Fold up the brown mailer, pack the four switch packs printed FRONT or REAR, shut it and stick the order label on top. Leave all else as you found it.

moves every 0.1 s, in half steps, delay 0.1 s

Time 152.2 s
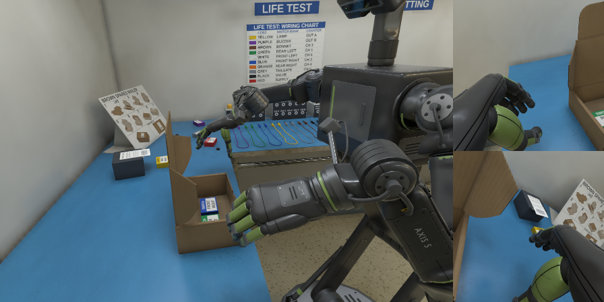C522 R485585462481598506407480532096t515488623i521606624m503607626r487607622l472604602e516555526 L509572345465584542593526526030t515476624i521430626m504431625r487431621l473428609e595598330

R437500562497536498500
R427502556496536495500
R419502550494536494500
R415500548494536494500
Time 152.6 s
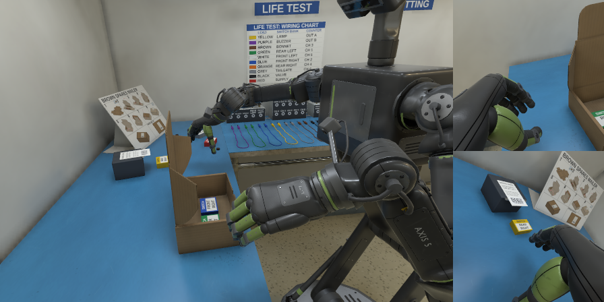C522 R470585475487599508419485557096t515488623i521606624m503607626r487607622l472604602e519552530 L509572345465584542593526526030t515476624i521430626m504431625r487431621l473428609e595598330

R415500548493536496500
R415500548495536497500e482494477
R415500548495536497500e477490469
R415500548493536496500
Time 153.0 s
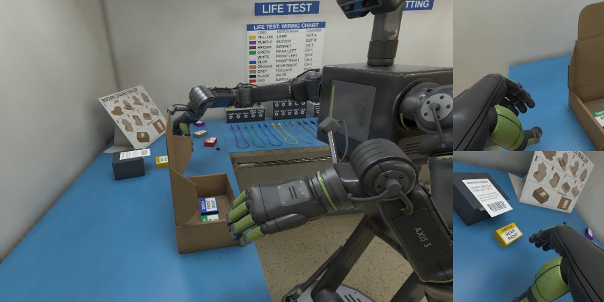C522 R451586486493600506437491577096t515488623i521606624m503607626r487607622l472604602e516552526 L509572345465584542593526526030t515476624i521430626m504431625r487431621l473428609e595598330

R414502547493536496500
R415504548496536495500
R425512545496532495500
R435520539497528498500
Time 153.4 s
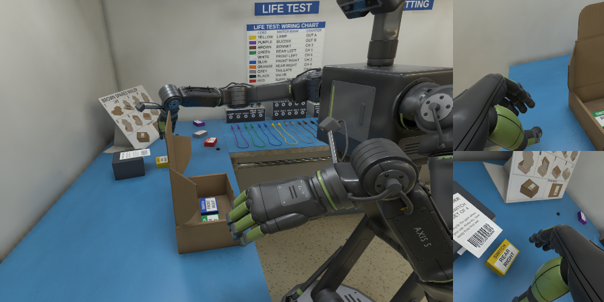C522 R431588497500600501462499593096t515488623i521606624m503607626r487607622l472604602e508549512 L508572345465584542593526526030t515476624i521430626m504431625r487431621l473428609e595598330

R453538534497520501500
R478562527499510502500
R497560519
R502530508
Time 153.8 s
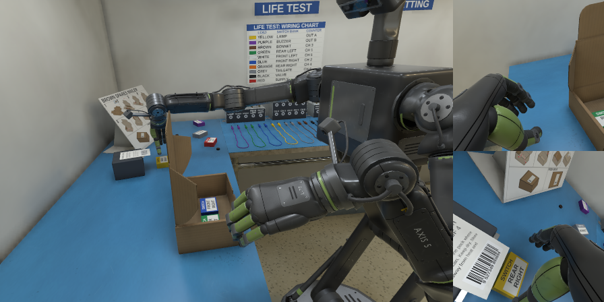C522 R425598503501600500472501596096t515488623i521606624m503607626r487607622l472604602e505550504 L509572345465584542593526526030t515476624i521430626m504431625r487431621l473428609e595598330

hold
hold
hold
R503498499
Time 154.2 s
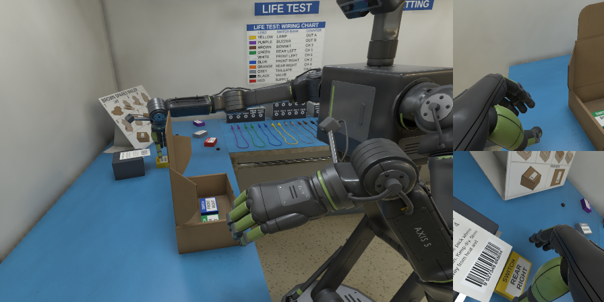C522 R425600504500600500472500596096t515488623i521606624m503607626r487607622l472604602e506552504 L509572345465584542593526526030t515476624i521430626m504431625r487431621l473428609e595598330

hold
R506498499
hold
hold
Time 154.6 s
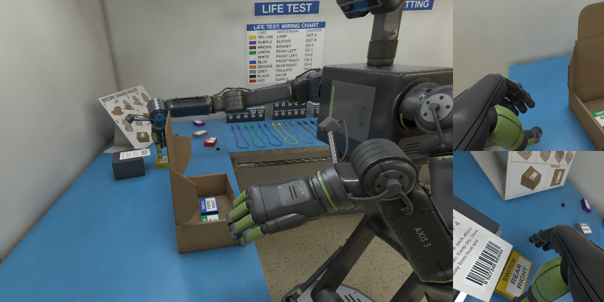C522 R425601503500600500471500596096t515488623i521606624m503607626r487607622l472604602e506552504 L509572345465584542593526526030t515476624i521430626m504431625r487431621l473428609e595598330

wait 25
R503516499t500514501i500486501m501490499r500491500l500493504
R503534499t500516501i500484501m501488499r500488500l501491505
R504540498t500514501i500486501m500489500r500488500l501491504
R504536500t500505500m500494500r500490500l500492503
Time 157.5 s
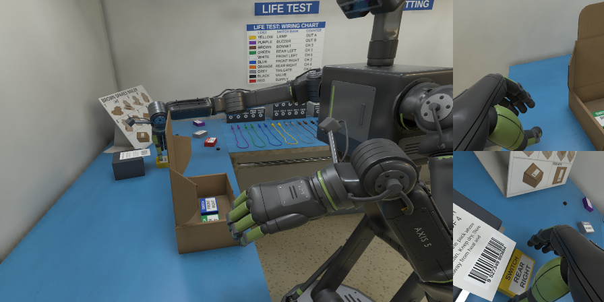C522 R425604503500600500471500596082t515499624i521594625m504598625r487599622l472598605e506554504 L509572345465584542593526526030t515476624i521430626m504431625r487431621l473428609e595598330

R503534499500500500500t500503500m500494500r500495500l500499501
R504532500i501501500m500495500r500496500l500497501
R504522498t500505500i500498500m500500501r500499500l500497501
Rt500513500i500494500m500500501
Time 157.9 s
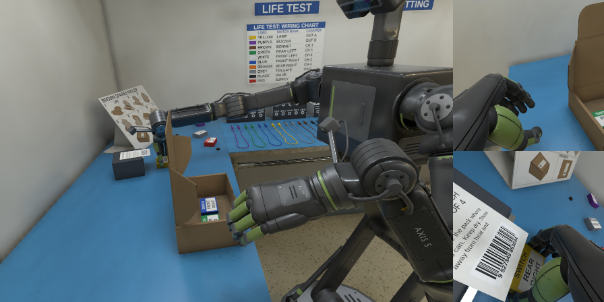C522 R425612503500600500472500596072t515503624i521591626m504591625r487591622l472593608e506557502 L509572345465584542593526526030t515476624i521430626m504431625r487431621l473428609e595598330

Rt501519500i500490500m500498500r500498500l500498501
Rm500496499
Rt501518499i500489500m500494499r500497500l500498500
hold
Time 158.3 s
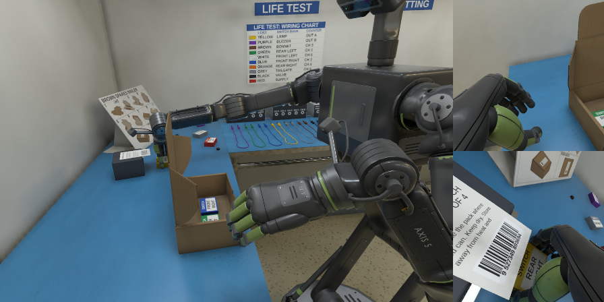C522 R425613503500600500472500596069t515506624i521590625m504591625r487591622l473590609e506558501 L509572345465584542593526526030t515476624i521430626m504431625r487431621l473428609e595598330

Rt501516499m500496500
R502496501t501514499i500492500m500497500
R503478499t501512500i500493500
R503454499t500510500i500494500m500498500e495474508
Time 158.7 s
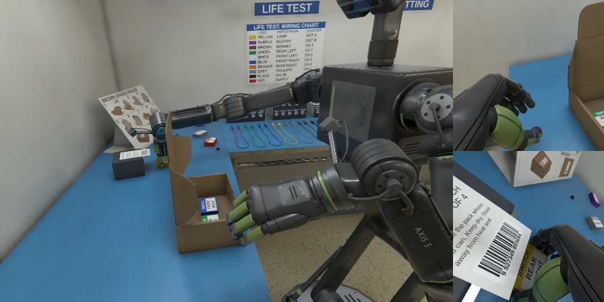C522 R425613503500600500472500596069t515506624i521590625m504591625r487590621l473588609e506558501 L509572345465584542593526526030t515476624i521430626m504431625r487431621l473428609e595598330

R504424498t500508500i500495500m500499500r500498500
R507406493t500507500i500496500
R524404480502492501500
R543414470503484502500t499507500i499495501
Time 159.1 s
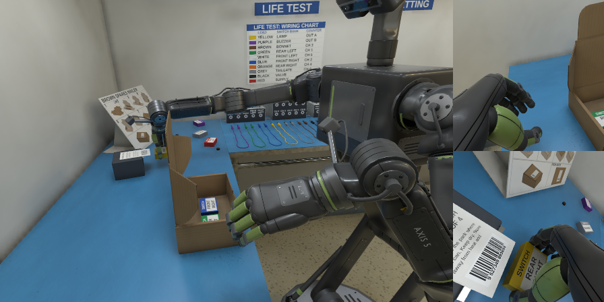C522 R425599502500600500472500596070t516505624i521591625m504591625r487590621l473588609e506551505 L509572345465584542593526526030t515476624i521430626m504431625r487431621l473428609e595598330

R564444462505474503500
R578476455504468505500
R588494451506464506500t500510500i500493500m500498500
R591496449507462504500t500516500i500491500m500497500e531506552
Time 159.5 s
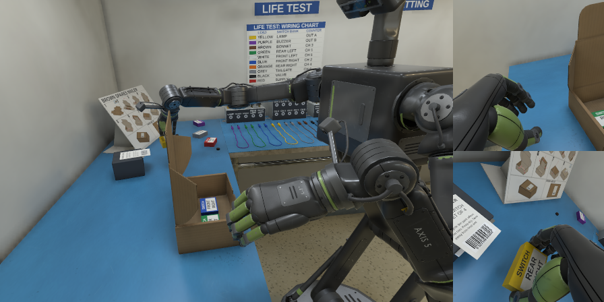C522 R440587493496600503452495588071t515505624i520590626m504591625r487590621l473588609e512551521 L509572345465584542593526526030t515476624i521430626m504431625r487431621l473428609e595598330

R592496447507462504500i500490500m500496500r501497500e525500542
R590494448507464504500i500491501m500497500
R590496448507464504500t500514500
R592496447507462504500i500492500
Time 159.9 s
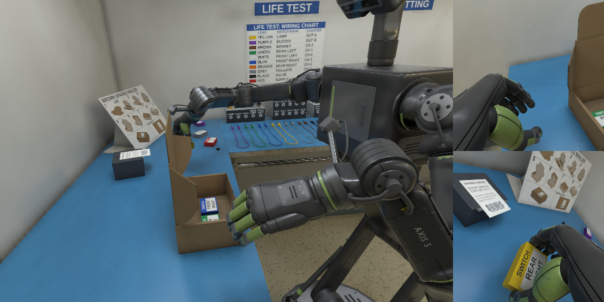C522 R456586483490599507433488573069t515506625i521590625m504591625r488590621l473588609e516552527 L509572345465584542593526526030t515476624i521430626m504431625r487431621l473428609e595598330

R590496448505462503500t500517499i500490500m500496500
R588496447504462505500t500518499i500489500
R581496442504462505500t500519499e495502492
R570498438505462503500t500518499e486498482
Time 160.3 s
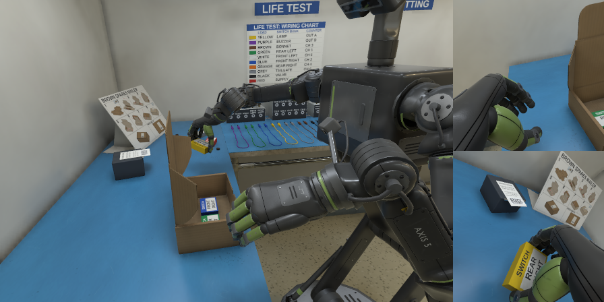C522 R475585472484598508416482551069t515506625i521590626m504590625r488590621l473588609e519553530 L509572345465584542593526526030t515476624i521430626m504431625r487431621l473428609e595598330

R555496431503460502500t500517499i500490500e481502469
R544496426502460501500t500516499e479506466
R536498421501462498500t500515499i499491500e475506458
R528500414499462497500m500497499e473506452
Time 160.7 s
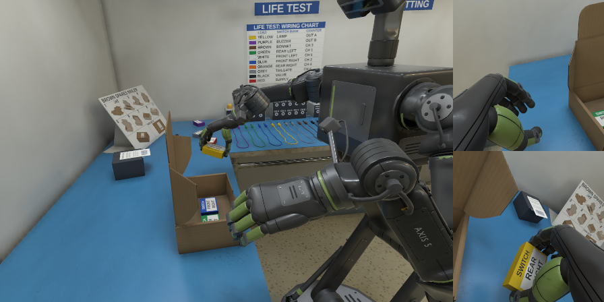C522 R488585455479598505405479521069t515506624i521590625m504590625r488590621l473588609e513554522 L509572345465584542593526526030t515476624i521430626m504431625r487431621l473428609e595598330

R520500401499462494500t500514499i500492500r500497500e471506434
R512500387500466493500t500512500i500493501m501498500e465506417
R501502378499474490500t500510500i500494500r500498500e466506400
R492504374499482487500t500509500i500495500m500499500e472506395
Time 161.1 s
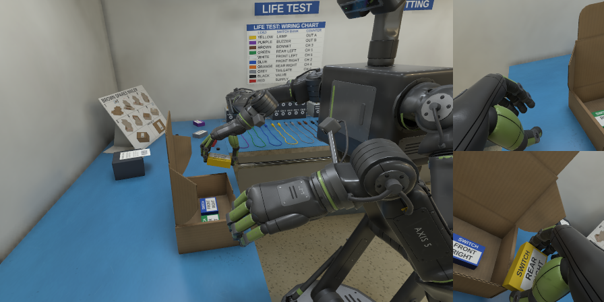C522 R491585433483599500402483496070t515505624i521590626m504591625r488590621l473588609e506555504 L509572345465584542593526526030t515476624i521430626m504431625r487431621l473428609e595598330

R487504374500486486500t500510500i500494500m500498500e478500392
R483502376501488484500t500511500i500493500e487496390
R483504376501490484500e494494390
R484502383500490486500t500510500i500494500
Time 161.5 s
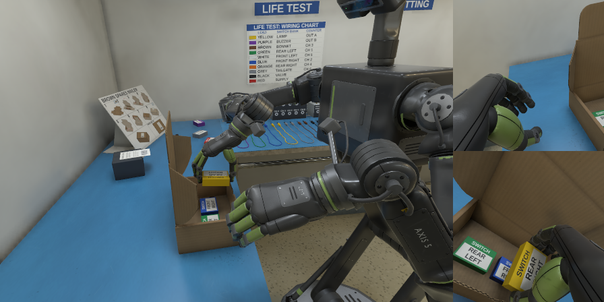C522 R489587408493600500401493486070t515505624i521590625m504591625r488590621l473588609e503555486 L509572345465584542593526526030t515476624i521430626m504431625r487431621l473428609e595598330

R489502424t500509500i500495500
R495498473499498497500
Rt500508500m500499499
Rt500507500i500496500
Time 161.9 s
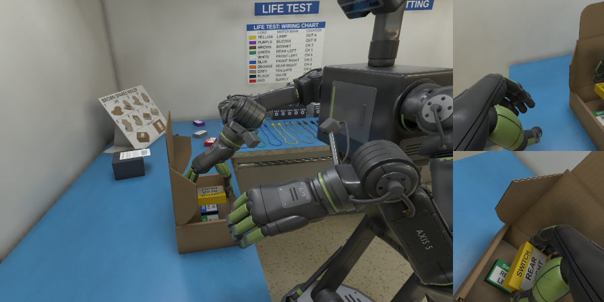C522 R487587391501600501402501481070t515505624i521590625m504591625r488590621l473588609e504554471 L509573344465584543593526526030t515476624i521430626m504431625r487431621l473428609e595598330

Rm500499500
Rt500506500r500499500
hold
R500498504t500505500i500497501m500499500
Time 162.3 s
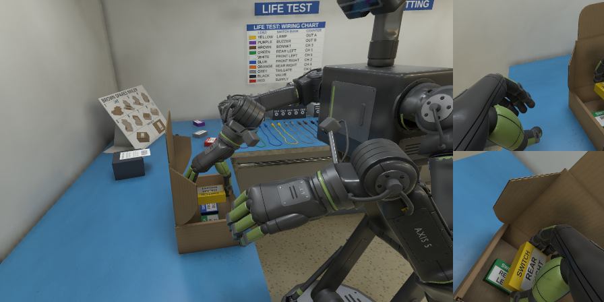C522 R487587392500600500402501482071t515505624i521590625m504591625r488590621l473588609e504554472 L509572345465584542593526526030t515476624i521430626m504431625r487431621l473428609e595598330

hold
R500498504
Rt500509500i499494500
Rt500514500i499492500m500498500r500498501
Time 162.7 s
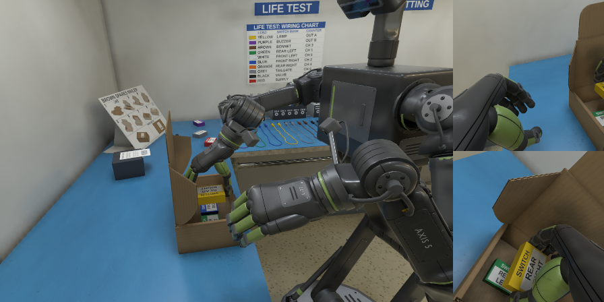C522 R486587392500600500402501482071t515504624i521591626m504591625r488590621l473588609e504554472 L509572345465584542593526526030t515476624i521430626m504431625r487431621l473428609e595598330

R501512503t500515500i499491500m500497500
R499538502i500492500l500499500
R496560502t500512500i500493500r500499500
R498568503499500502500t500511500
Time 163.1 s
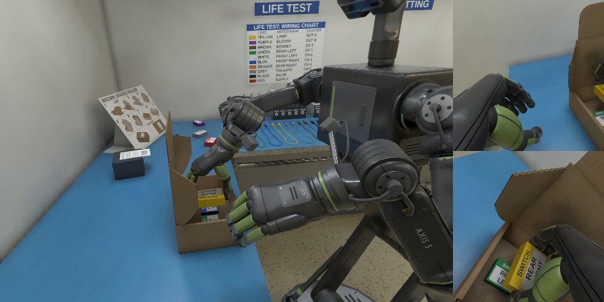C522 R486591392500600500402500482070t515506624i520590625m504591625r488590622l473587609e504556472 L509572345465584542593526526030t515476624i521430626m504431625r487431621l473428609e595598330

R501560503t500509500i500494500m500498500
R503544502t500508500e506518502
R503526502i500495501
Rt500507501m500499500
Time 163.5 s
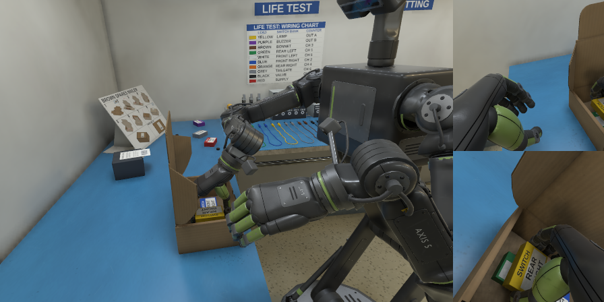C522 R486604392500600500402500482070t515505624i521590625m504591625r488591622l473587609e506562473 L509572345465584542593526526030t515476624i521430626m504431625r487431621l473428609e595598330

R501502503
Rt500510500i500493500m500498500
Rt500516499i500491500m500496500
Rt500509500i500495500m500498500
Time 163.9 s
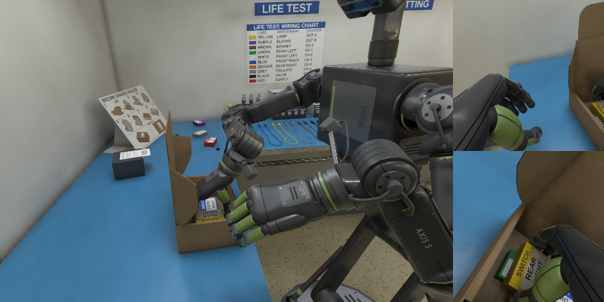C522 R486606392500600500402500482070t515505625i521590626m504591625r488590622l473587609e506563474 L509572345465584542593526526030t515476624i521430626m504431625r487431621l473428609e595598330

R501500503t500500501i500499500m500500499r500499500
R501502503t500497500i500502500m500502500r500502500l500502500
Rt500496500i500504500m500505500r500504500l500504500
R503484502t500493500i500507501m500507501r500508500l500507498
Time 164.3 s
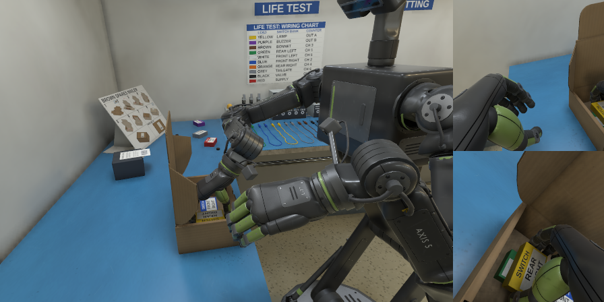C522 R485606392500600500402500482073t515503625i521591625m504591625r488591622l473587609e506563474 L509572345465584542593526526030t515476624i521430626m504431625r487431621l473428609e595598330

R503454502t500493500i500506500m500505500l500508497
R506424506m500503500l500507497
R513404517e486454503
R518412547500502504500e485458531
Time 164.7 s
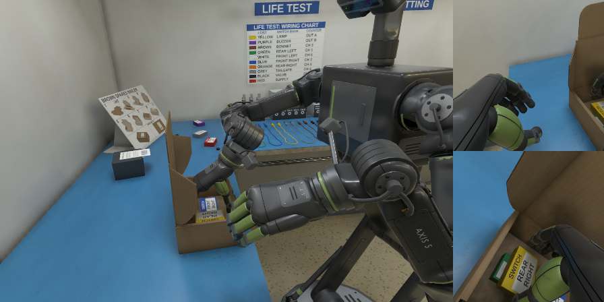C522 R486595392500600500402500482087t515495625i521598626m504598625r487598622l473596606e504557474 L509572345465584543593526526030t515476624i521430626m504431625r487431621l473428609e595598330

R518446592498502511500e491480577
R519480628498502515500e501500619
R518494644497502517500e514502632
R516498643498504515500
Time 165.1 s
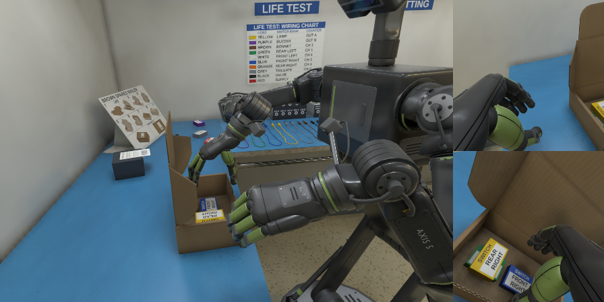C522 R490585413491600498402490483088t515495625i521598625m504598625r487599622l472599605e504554496 L509572345465584543593526526030t515476624i521430626m504431625r487431621l473428609e595598330

R513498641499504513500
R504500640500506512500
R489500637499510509500e573476643
R476500636500512504500
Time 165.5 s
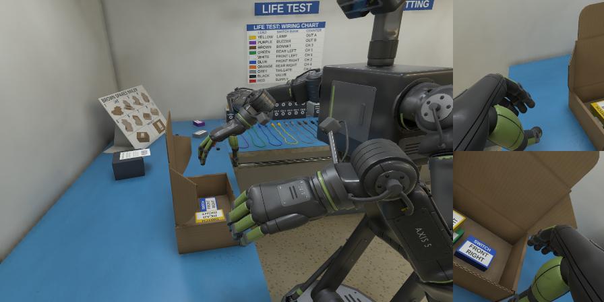C522 R491585443481598497403480487088t515495625i521598625m504598625r487599622l472599605e516552527 L509572345465584543593526526030t515476624i521430626m504431625r487431621l473428609e595598330

R471500633500512500500
R471504633502512497500
R474506635502512494500
R477508634500512493500
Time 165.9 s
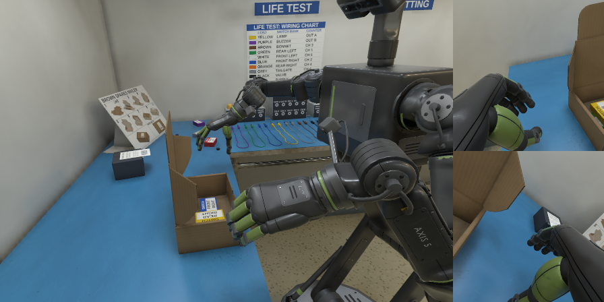C522 R485586468480598499402480495088t515495625i521598625m504598625r487599622l472599605e533546546 L509572345465584542593526526030t515476624i521430626m504431625r487431621l473428609e595598330

R479510635500510493500
R481512635501508491500
R483512636499510490500
R481512635498510492500
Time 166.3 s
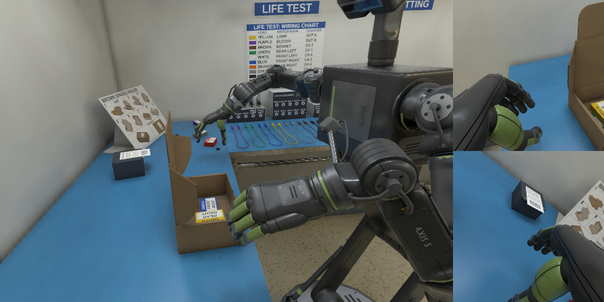C522 R480588497487599500401487502088t515495625i521598625m504598625r487599622l472599605e557535558 L509572345465584542593526526030t515476624i521430626m504431625r487431621l473428609e595598330

R481512635500510493500e559474511
R482512633501508491500e539486506
R481510635501508491500e528490504
R482512633501508491500
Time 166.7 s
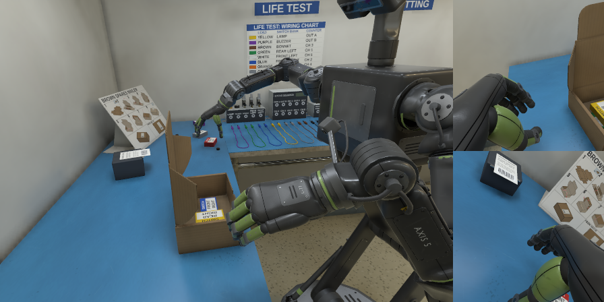C522 R476591527493600500401493509088t515495625i521598625m504598625r487599622l472599605e570529561 L509572345465584542593526526030t515476624i521430626m504431625r487431621l473428609e595598330

R486516628501508491500
R491522615500508493500
R498536593
R503536566
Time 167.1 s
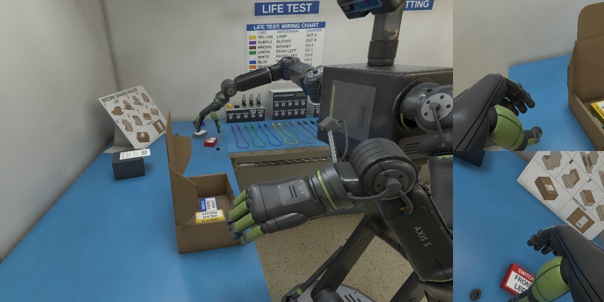C522 R473595554500600499401500515088t515495625i521598625m504598625r487599622l472599605e570528561 L509572345465584542593526526030t515476624i521430626m504431625r487431621l473428609e595598330

R505518529
R506502506
R504496498
hold
